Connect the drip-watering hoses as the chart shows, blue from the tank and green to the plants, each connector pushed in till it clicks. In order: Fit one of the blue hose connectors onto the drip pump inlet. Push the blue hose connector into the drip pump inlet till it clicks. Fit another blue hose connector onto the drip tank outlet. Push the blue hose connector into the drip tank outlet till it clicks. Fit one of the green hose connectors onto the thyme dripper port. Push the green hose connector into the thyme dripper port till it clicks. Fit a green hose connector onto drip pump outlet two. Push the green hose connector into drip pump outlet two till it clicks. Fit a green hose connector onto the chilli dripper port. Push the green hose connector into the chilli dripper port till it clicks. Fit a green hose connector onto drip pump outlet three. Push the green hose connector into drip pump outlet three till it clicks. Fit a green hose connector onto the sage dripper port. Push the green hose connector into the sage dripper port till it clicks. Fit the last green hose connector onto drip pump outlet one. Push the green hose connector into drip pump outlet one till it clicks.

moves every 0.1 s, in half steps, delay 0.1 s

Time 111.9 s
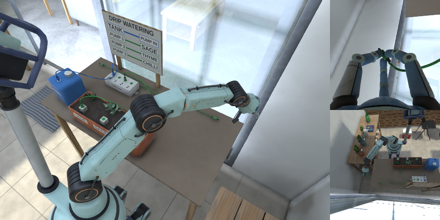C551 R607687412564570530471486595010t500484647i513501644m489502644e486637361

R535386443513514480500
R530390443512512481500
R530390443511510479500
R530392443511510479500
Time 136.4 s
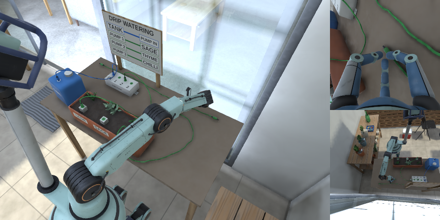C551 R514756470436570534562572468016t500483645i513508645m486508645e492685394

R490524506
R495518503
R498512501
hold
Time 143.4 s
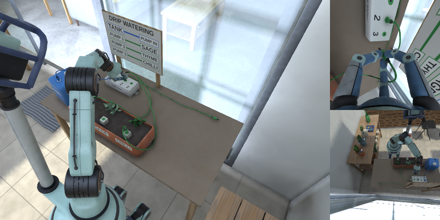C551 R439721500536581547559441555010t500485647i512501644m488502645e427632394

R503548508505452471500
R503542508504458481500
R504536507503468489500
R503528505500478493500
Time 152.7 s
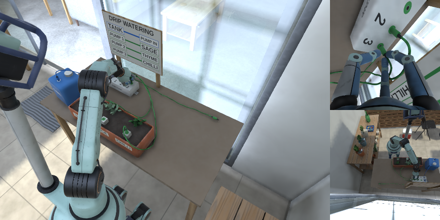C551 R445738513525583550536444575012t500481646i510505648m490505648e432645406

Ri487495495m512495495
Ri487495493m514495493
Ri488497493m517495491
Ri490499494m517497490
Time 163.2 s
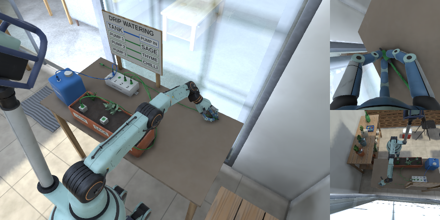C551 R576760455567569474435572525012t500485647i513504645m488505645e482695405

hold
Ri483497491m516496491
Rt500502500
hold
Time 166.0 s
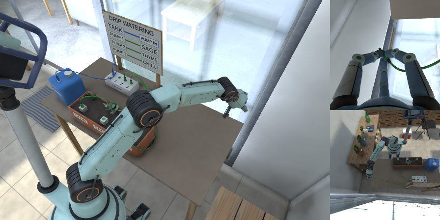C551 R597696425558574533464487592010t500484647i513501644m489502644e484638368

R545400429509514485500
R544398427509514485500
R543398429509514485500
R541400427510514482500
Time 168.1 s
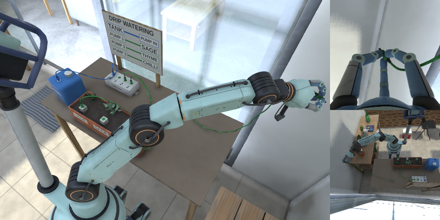C551 R625627373591535522486477596010t500484647i513501644m489503644e487633347

hold
hold
hold
hold
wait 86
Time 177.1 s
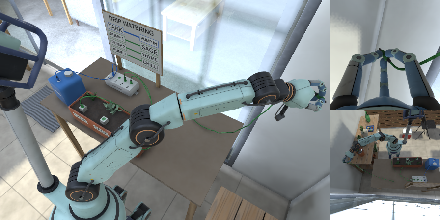C551 R625627373591535522486477596010t500485647i513501644m489503644e487633347

hold
hold
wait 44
R489508497509504506500
R475520494517510515500
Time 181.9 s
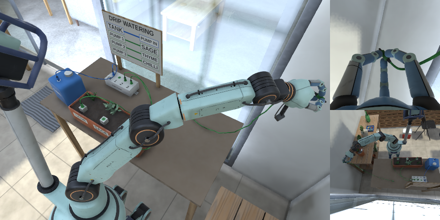C551 R625628373591536522487474596010t500485647i513501644m489503644e486632347

R461530494523512526500
R449536494529516531500
R439544496532520536500
R427548501533520538500
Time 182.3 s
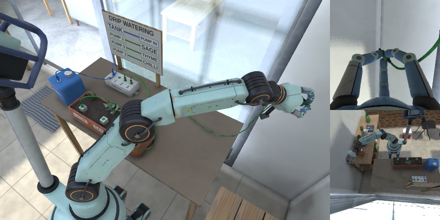C551 R614636372584551520507454588010t500485647i513501644m489503644e478626347

R417552507532522539500
R407556513531524542500
R401558522527522542500
R395558528524520542500
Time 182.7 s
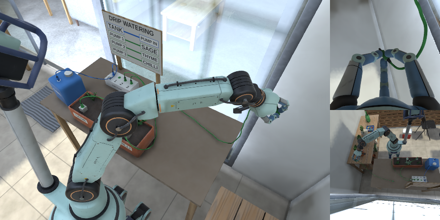C551 R596647374572567521533441574010t500485647i513501644m489503644e469620348

R392558535520518539500
R392556542515512535500
R393554548510506531500
R394554552506500529500
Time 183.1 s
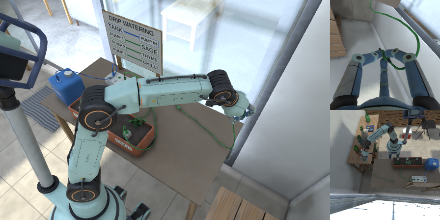C551 R572660382555580524556444561010t500485647i513501644m489503644e455614349

R392552558503494524500
R395548559501490521500
R395546561500484519500
R397544565498476515500
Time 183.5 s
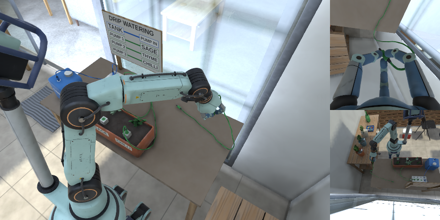C551 R548672394540588527562453562010t500485647i513501644m489503644e443611348

R396542568497472511500
R393540570496468509500
R394536569497464507500
R393534567497460507500
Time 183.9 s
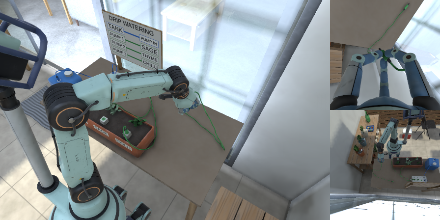C551 R521682410526591532549459577010t500485647i513501644m489503644e434609345

R389532565499458506500
R387530561498456504500
R382528557498454504500
R380526554499454503500
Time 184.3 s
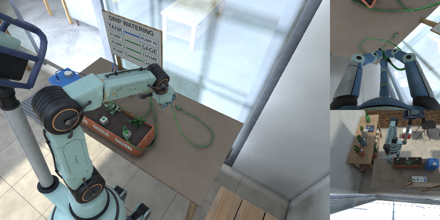C551 R499688422514592536527462588010t500485647i513501644m489503644e431608342

R377522549500452504500
R377522541500450504500
R376522535500446504500
R376522528501444506500
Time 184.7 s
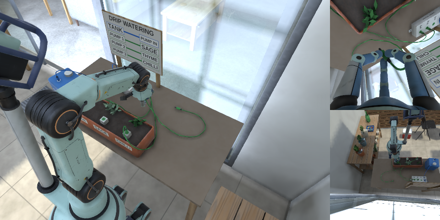C551 R472694431499593537495463593010t500485647i513501644m489503644e430608339

R377524518503444508500
R383524509504444510500
R394526500506444513500
R405530491510444515500
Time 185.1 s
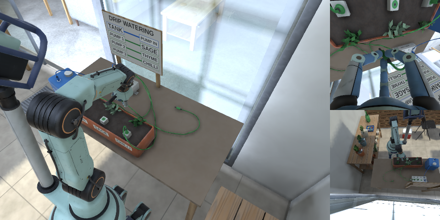C551 R446699434480592534461461583010t500485647i513501644m489503644e431608338

R417534484516446518500
R427536482522450519500
R442540487527458521500
R453546489531466519500
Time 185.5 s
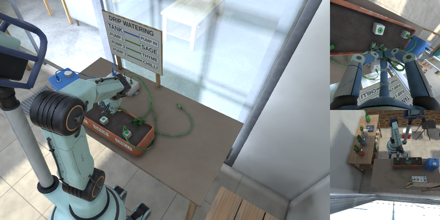C551 R427707430456584533439446558010t500485647i513501644m489503644e432608340

R467552492527478514500
R477554493520490506500
R485542495511496503500
R491524496
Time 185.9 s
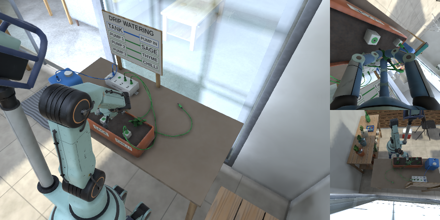C551 R420717428444573539438432538010t500485647i513501644m489503644e435609347

R496512498
hold
hold
hold
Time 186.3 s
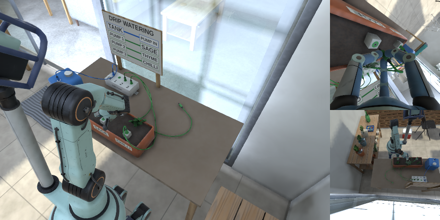C551 R419720428444573540438432538010t500485647i513501644m489503644e436610349

hold
hold
hold
hold
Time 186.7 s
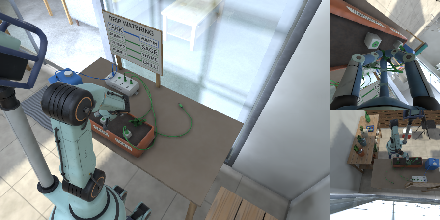C551 R419720428444573540438432538010t500485647i513501644m489503644e436610349

hold
hold
hold
R501504497
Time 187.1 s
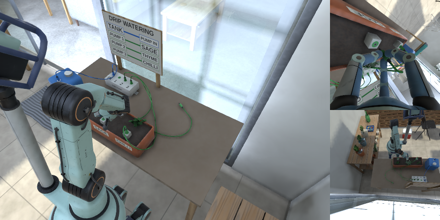C551 R419720428444573540438432538010t500485647i513501644m489503644e436610349

R502508496
R504514495
R504516495
R502514499
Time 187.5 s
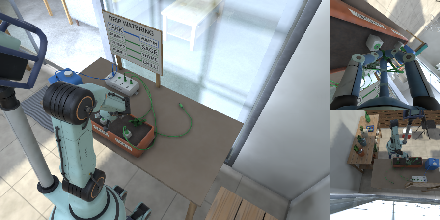C551 R420722427444573540438431538010t500485647i513501644m489503644e436610350

R501510502
R499508503
R498506501
R500506500
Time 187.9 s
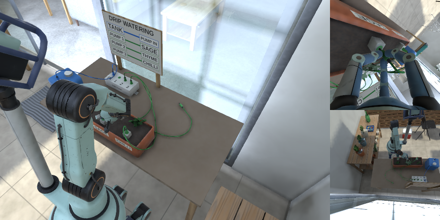C551 R420724428444573540438431538010t500485647i513501644m489503644e437610352

R502508499
R500508500
hold
hold
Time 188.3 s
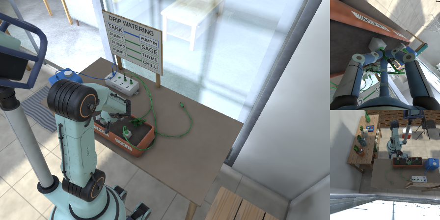C551 R420725428444573540438431538010t500485646i513501644m489503644e437611353

hold
hold
R500508500
R499512498
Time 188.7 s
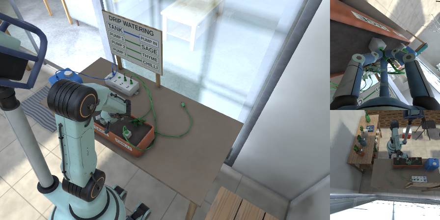C551 R420725427444573540438431538010t500485646i513502644m489503644e438611353

hold
R500508500
hold
R498506501
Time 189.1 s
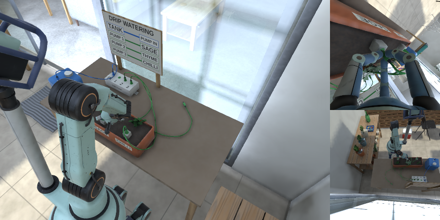C551 R420726427444573540438431538010t500486646i513502644m489504644e438611354

Rt500497501
Rt500496501
Rt500495501
Rt500498501i487497494m512496494
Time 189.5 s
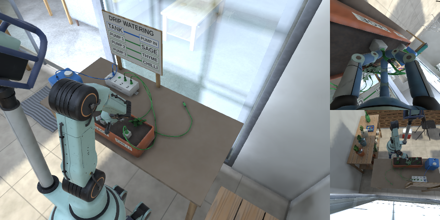C551 R420726427444573540438431538011t500483647i512502644m489504644e438611354

R498504501t500501500i495499498m504499498
R498502501i501501500m499500500
Rt500499499i503502500m498501500
R500500500499500498500t500498499m498501500
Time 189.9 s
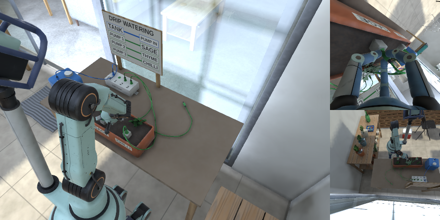C551 R420726427444573540438431538014t500483647i514503645m487505644e438611354

R500492500495500496500
R500486500492502491500m499501500
R500486500489504490500t500499500i501502500m499502500
R500484500489504490500i501504501m498503501
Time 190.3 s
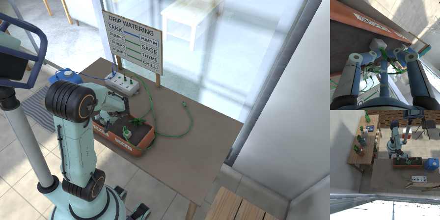C551 R420724427449578537435437542018t500481646i516504644m486506644e436610350

R502484499490504492500i501504502m498503502
R502488499492504491500i501504502m498503502
R500492500
hold
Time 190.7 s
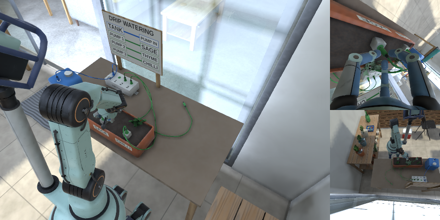C551 R420722427454582533432443547022t500480646i517509646m484509646e435609346

R501498502497500499500
Ri501501500
R500500500500500500500
hold
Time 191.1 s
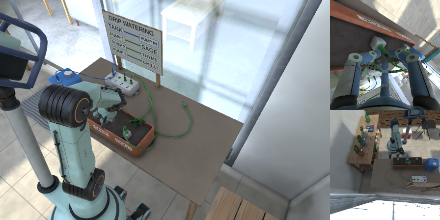C551 R420721427454583532432444548023t500480646i517509646m483509646e435609347

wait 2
Ri492495501m508495501
hold
Ri491495500m509495500
Ri494497499
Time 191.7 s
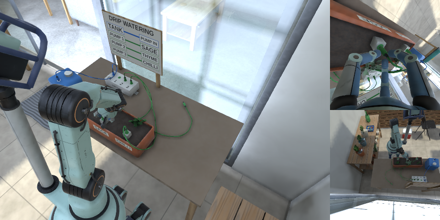C551 R420721427454583533432444548017t500480646i513507648m488507648e435609346

Ri495498499m504498499
Ri492497497m506498497
Ri490496496m508497496
Ri488495494m510496495
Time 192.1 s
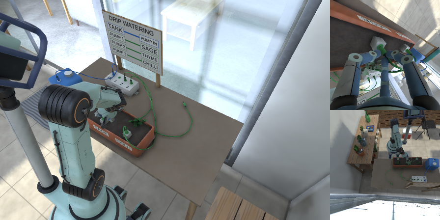C551 R420721427454583533432444548011t500480646i510505648m491505648e435609346

Ri486495493m512496494
Ri485495492m514497493
Ri484495491m516498492
hold
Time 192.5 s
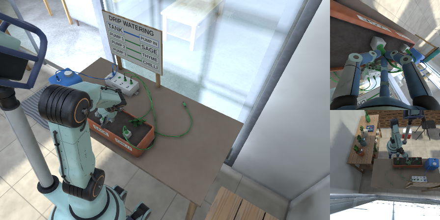C551 R420721427454583533432444548009t500480646i508503647m491503647e435609346

R500502500
R500504500
R500508500
R500512500i498501499m503501499
R500514500i497501499m504502499
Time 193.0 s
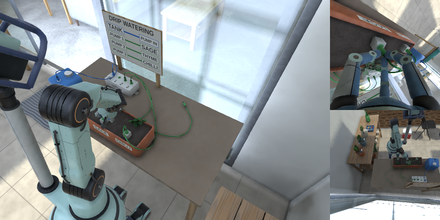C551 R421722427454583533433444548010t500480646i509504647m491504647e435609347

R500516500i496501498m506502499
R500516500i493498497m509500498
R502516499i491495495m510496496
R500518500i488490494m511492495
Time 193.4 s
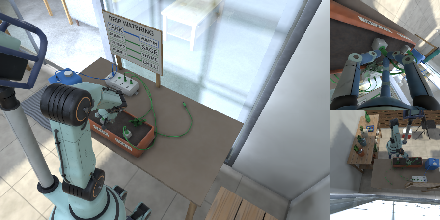C551 R421723427454582533433443548014t500480646i510509648m492509648e435609348

R497518499
R497520499
R498518501
R498518501i496497498m502496498
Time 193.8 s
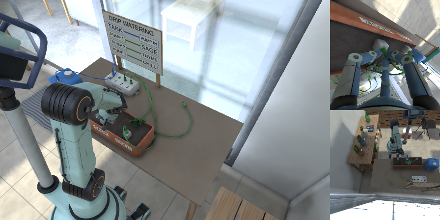C551 R421724426454582533433443547012t500480646i510507648m492507648e435610349

R498518501i494493497m503493497
Ri492490495m504490495
Ri490486493m505486494
Ri490484492m507483492
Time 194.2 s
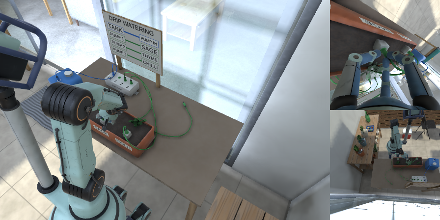C551 R421725426454582533433443547013t500480646i509508647m491508647e435610349

Ri491491495m509490494
R497512502i498497499m502496499
R497508502t500499500i501502501m499502501
R498502504t500496500i503503501m497503501
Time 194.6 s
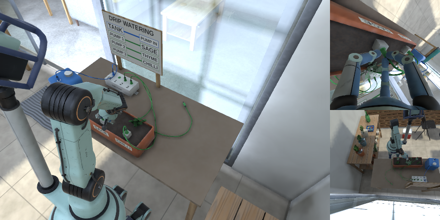C551 R421724426454582533433443547013t500480646i509507647m490507647e435610349

R498496504t500494500i505504500m496504500
R498492501i512507499m488507499
R503490498t500500501i511506499m490505499
R514484492t500502501i507503500m493502500
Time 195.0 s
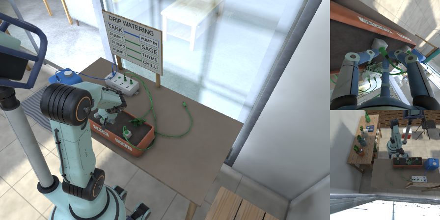C551 R421723427454583533432444548030t500475647i518512647m482512646e435609347

R524478485t500502500i502500500m498500500
R538470486
R552464493
R563468522495510503500i499499500
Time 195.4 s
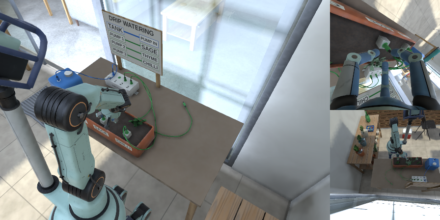C551 R429717424454583533432444548031t500477647i521512647m480512647e433608343

R566474553491520508500
R560488569487532513500
R549498571482542516500
R544502569481548519500
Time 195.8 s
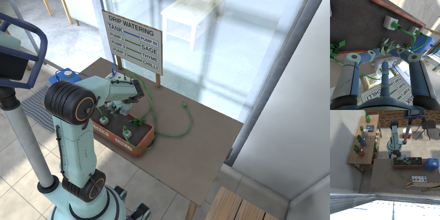C551 R441713435454582534447444564030t500477647i520512647m480512646e437610350

R540504567481548519500
R539506563481548519500
R539508558482548521500
R540508553482548521500
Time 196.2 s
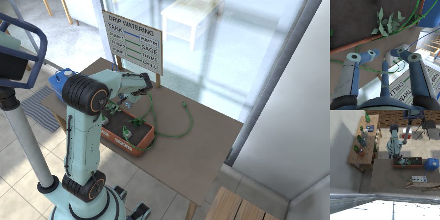C551 R451714451455581538487452587030t500477647i520512647m480512646e445616364

R543508546482548521500
R543506539483546522500
R543506532483546522500
R546508528483548522500
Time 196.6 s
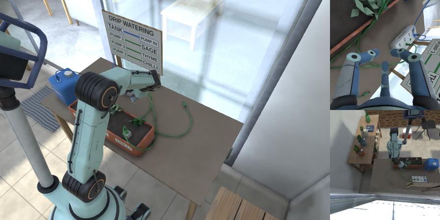C551 R460715461456579543526466590030t500477647i520512647m480512646e450620371

R547508522483548522500
R547508518483546522500
R547508515482546523500
R548508512483546525500
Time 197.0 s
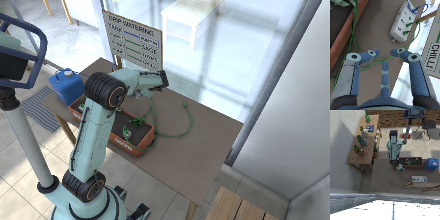C551 R469717465458578546557483580030t500477647i520512647m480512646e454623374

R550506509484546524500
R553508505484546524500
R553508502484546527500
R552510500484546527500
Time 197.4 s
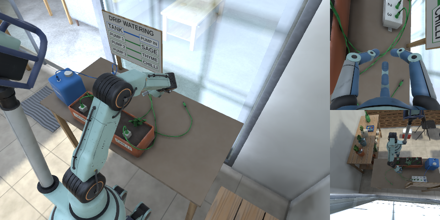C551 R481718467460576551583506556030t500477647i520512647m480512646e459626376

R552508500485544526500
R553510498485544526500
R554510497485544526500
R556512495485544528500
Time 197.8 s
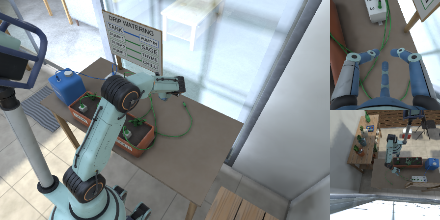C551 R492720466462575555593529524030t500477647i520512647m480512646e464630378

R558510494486544530500
R560512493486544530500
R560514493486544527500
R559516496486544527500
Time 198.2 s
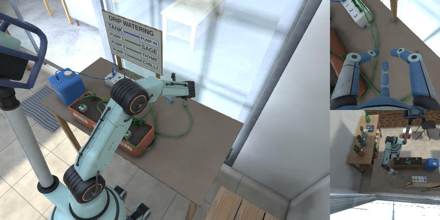C551 R506723465464573558585551488030t500477647i520512647m480512646e471635379

R562518497488544529500
R562520497489544531500
R562522497487544532500
R561528500487542532500
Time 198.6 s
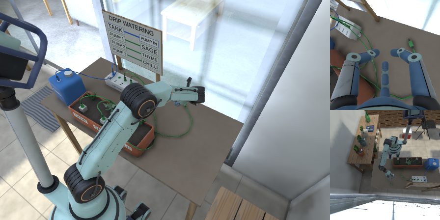C551 R519727465468571562562566457030t500477647i520512647m480512646e478641379

R562534501489542531500
R561546507493536526500
R557558512496528519500
R538564516496514509500
